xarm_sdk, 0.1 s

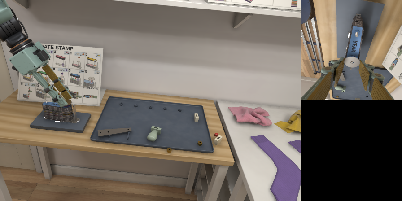R 698 -8 131, 0 -54 -84, 100 0 0, 45. Base. Camera -104 -395 644, 86 1 -52, 6 -100 8
arm.set_servo_cartesian([698.3, -7.7, 131.3, 180.0, 32.5, 90.0])
arm.set_gripper_position(216)
base.move(0.0, 0.0, 0.0)

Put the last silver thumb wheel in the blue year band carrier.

arm.set_servo_cartesian([698.3, -7.7, 126.3, 179.9, 32.4, 90.0])
arm.set_gripper_position(171)
